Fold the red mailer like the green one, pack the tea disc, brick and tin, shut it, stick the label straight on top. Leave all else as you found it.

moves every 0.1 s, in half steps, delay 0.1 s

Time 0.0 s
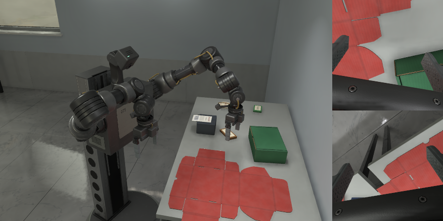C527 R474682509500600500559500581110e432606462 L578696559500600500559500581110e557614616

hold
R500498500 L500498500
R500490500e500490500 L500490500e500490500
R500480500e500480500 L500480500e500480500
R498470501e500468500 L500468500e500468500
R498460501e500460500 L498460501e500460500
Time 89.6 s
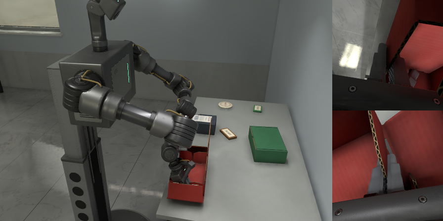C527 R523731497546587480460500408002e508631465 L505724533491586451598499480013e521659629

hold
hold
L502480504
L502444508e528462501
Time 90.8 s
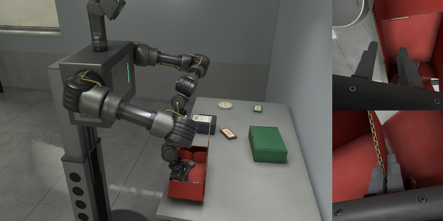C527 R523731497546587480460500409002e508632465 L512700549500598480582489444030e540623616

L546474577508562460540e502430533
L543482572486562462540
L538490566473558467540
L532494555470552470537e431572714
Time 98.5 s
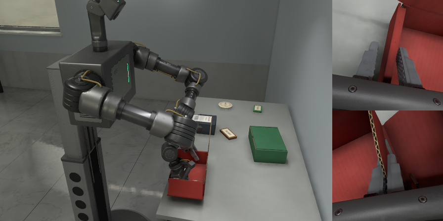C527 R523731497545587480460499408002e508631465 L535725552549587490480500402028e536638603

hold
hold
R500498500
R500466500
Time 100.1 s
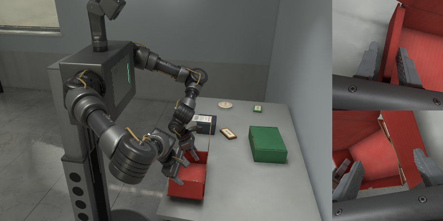C527 R512696484547581535469552420082e466617401 L535725552549587490480500402028e536638603

R522556495551496459500 L500502500
R532560521540496465500
R523536517
R509512504507500492500
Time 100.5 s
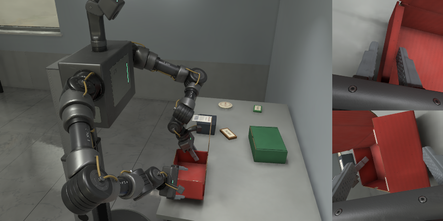C527 R513704481561555557486579440100e443632396 L535725552549587490480500402028e535638603

hold
L497498499
L499502498500502500488
L502512499
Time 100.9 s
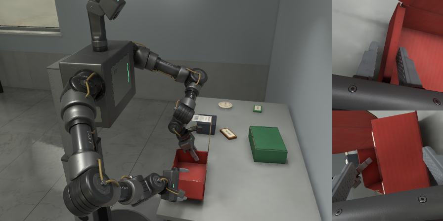C527 R514706481563551559488581442100e442635396 L535725552549587490480500402028e535638603

L502524499
L501528502
R498500501 L498528501
L498532501
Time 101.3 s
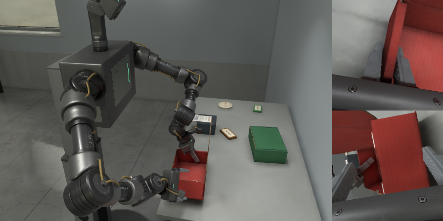C527 R514706481563551559488581442100e442635396 L535728551548587490479500402016e535640604

L501538502
hold
L504532503
hold
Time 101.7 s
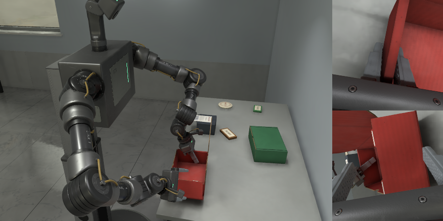C527 R514706481563551559489581442100e442635396 L534730551544589490479500402016e535640606

hold
hold
R514524504504500500508 L508508502
R525546509506500499500 L508490502498498483483
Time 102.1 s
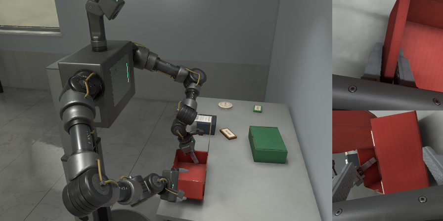C527 R514706481563551559489581442100e442635396 L534730551542590491479500402016e535640606

R538554525506500499500 L507488501
R543538534 L506492499497500486500
R529512537498502501500
R514490531492502502500 L503500501
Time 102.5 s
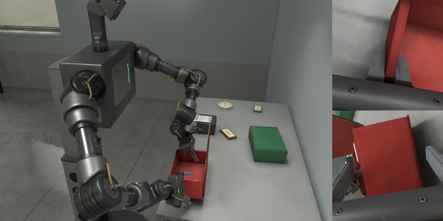C527 R520714485563548561489583445108e448642401 L535728551546588490480500402009e535640605

R508478527489500501500
R508480527489500501497e529490507
R508488532488500502500
R507496535484500504500
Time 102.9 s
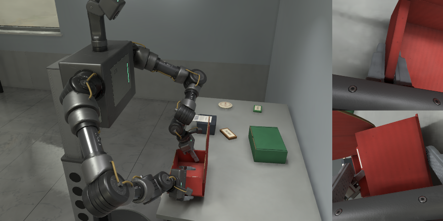C527 R522712491563552558488580441108e453642403 L535728551548587490480500402009e535640605

R506508536482500505488
R507518530480500504465
R505528522478500505500
R502534512476500506481
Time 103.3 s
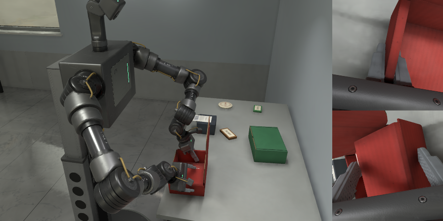C527 R524712497562560551486572432079e460643407 L535728551547587490480500402009e535640605

R500538504472500506500
R498540505465498507490
R499534503460498510500
R499528503458498511490
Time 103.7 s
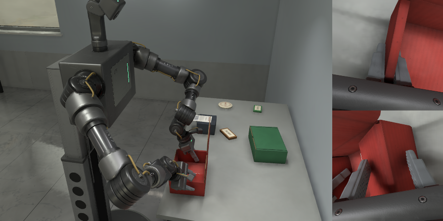C527 R524719498559571537483556419050e467644412 L535729552546588491480501402009e535640605

R502524499457500509500e580484559
R500524500457500509490
R500524496457500509500
R499522498457500509496
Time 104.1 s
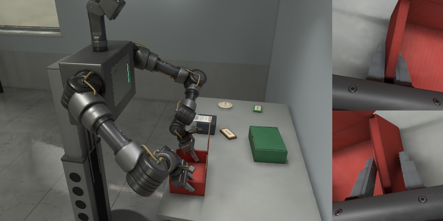C527 R524723497554583515481529406032e482641423 L535729552546588491480501402009e535640605

R500522496456500510500
R500518496456500510496e568510631
R499510489470500507500e549492592
R499502485486502503490e527482538
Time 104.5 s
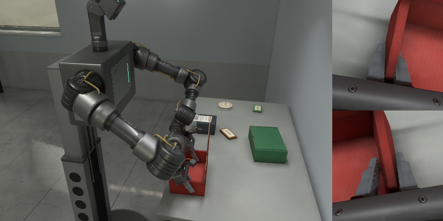C527 R523726496549587490481500402025e495644444 L535728552547588491480500402009e535640605

R497500486496502502490e509488504
R499500494498502501492
R500502496498500501492
R502502499498500501492
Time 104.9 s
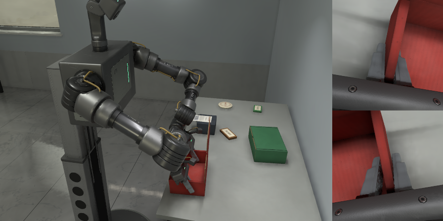C527 R523726494548586485480494402016e498641449 L535728552548587490480500402009e535640605

R500504500498500501495
R500504500498502501495
R500504500496502502495
R502506499496502502500
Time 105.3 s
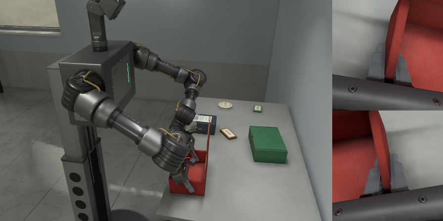C527 R523726494549586487481496402009e498641446 L535728552547588490480500402009e535640605

R502512499501502502500
R502514499506502499500
hold
hold
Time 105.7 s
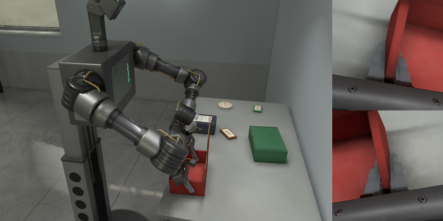C527 R523727494549587489480499402009e496641444 L535728552547588490480500402009e535640605

hold
R501518497502500499507
R501528497
R501538497
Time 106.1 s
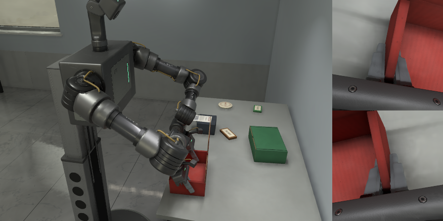C527 R523727494548587490480500402009e496641443 L535729552546588491480500402009e535640605

R498540496500502500507
R500536496
hold
hold
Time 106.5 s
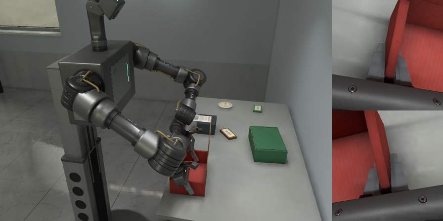C527 R523729494545589491481500402010e495642442 L535729552546589491481500402009e535640605

hold
hold
hold
R503526496498502488521 L504498495497502490521
hold
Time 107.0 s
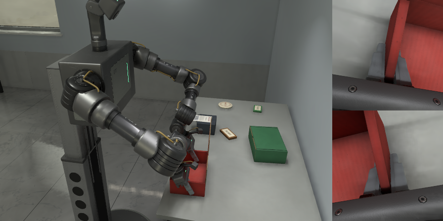C527 R523729494545589491480500402009e495642442 L535729552546589491481500402009e535640605

hold
hold
hold
hold
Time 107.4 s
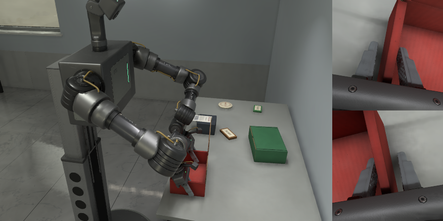C527 R523730494544589491480500402030e495642442 L535728552548587490480500402030e535641605

R502516495 L499496498e502492487
R492486498 L488466499e514464463
R483450502e522478524 L479434502e522434436
R478416505e552432547 L474414507498496501500e524404426
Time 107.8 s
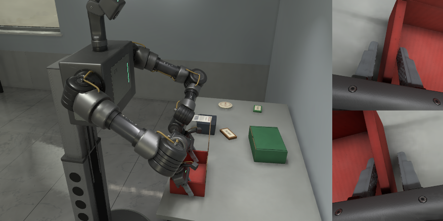C527 R522729494544589491480500402030e495642442 L534727552548587489480499402030e535638603

R476404497501506493500e567392557 L475414518498488505500e520390432
R473412483506520503500e555378543 L482424539494470514500e518382465
R471424463511538512500e536374512 L489436556492454523500e522384502
R470434444520556521500e514366475 L495444566487440530500e519392556
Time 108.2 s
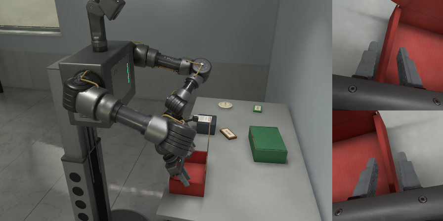C527 R517713494547588491476503403030e505625450 L529711555546588491487496401030e540619592

R468442431528570526500e484382429 L495448571485432535500e516414602
R465444426531576529500e456408392 L494448574483428536500e508434634
R464444429532578530500e433430375 L495448575481428537500e497446651
R465446430532576530500 L493448572481428537500
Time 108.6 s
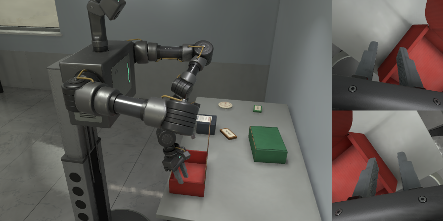C527 R511701482529595490438511422030e503603439 L529700568529596498531489406030e543602608

R466446432534576529500 L495448571481428537500e470466659
R467444434533576528500 L496448568481430537500e456476660
R470448439529570525500 L497452563484436534500
R481466460518546517500 L497468540489458522500
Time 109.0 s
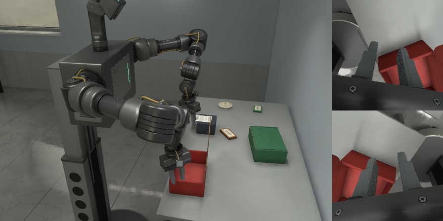C527 R505691469509600502407509465030e486594415 L528690582506600494573491433030e538594638

hold
L501500502
hold
R502502499500500500500
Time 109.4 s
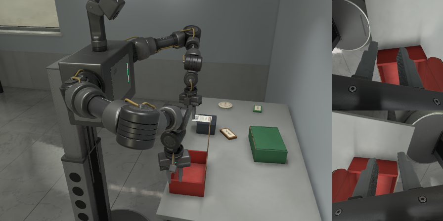C527 R502686464502600510401504486030e477592408 L527686587498599489585496448030e533593649

hold
L496500502
L496500502
hold
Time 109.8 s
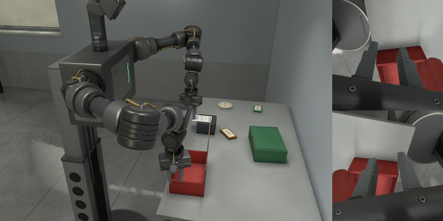C527 R502686464502600510401504486030e477592408 L528686587498599490585496447030e533593649

hold
hold
hold
R495514541
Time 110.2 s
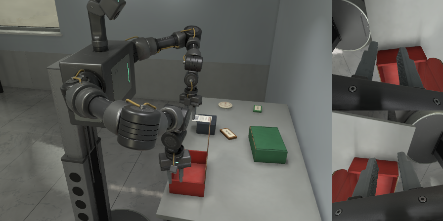C527 R502686464502600510401504486030e477592408 L528686587498599490585496447030e533593649

R490528583
R487538611
R490540612e587534594
R489540610e583532599
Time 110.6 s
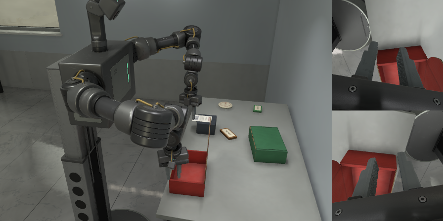C527 R501691476502600510401504486030e487596417 L527686587498599490585496447030e533593649

R487536602
R490520567
R495512528
R499502503
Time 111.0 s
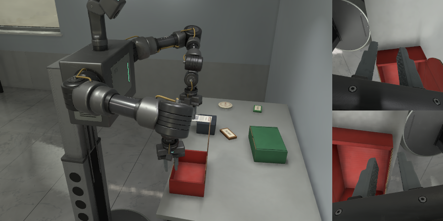C527 R499697496502600509401503485030e501602434 L527686587498599490585496447030e534593649

hold
hold
B500500502
B500500507
